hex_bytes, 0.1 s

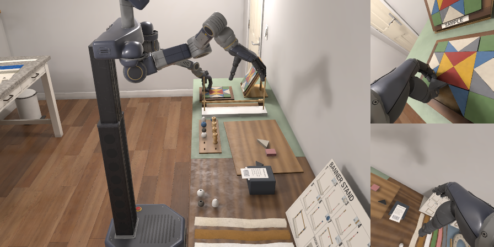R 216 472 1290, 3 100 0, 99 -3 -12, 96, tips 15 -12 123, 21 106 124, 4 106 125, -13 107 122, -28 104 102. L 121 965 2433, 3 100 4, -72 5 -70, 23, tips 14 -28 124, 24 -66 125, 6 -66 125, -10 -43 56, -22 -42 51. Base. Camera 1009, -2 46 89, 100 4 0

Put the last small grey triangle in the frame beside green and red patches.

8007FA7FD80080080000080080080080080080080080080080080080080080080080281A8148DA8007FEE9C800800800800800800800800800800800800800800800800800800
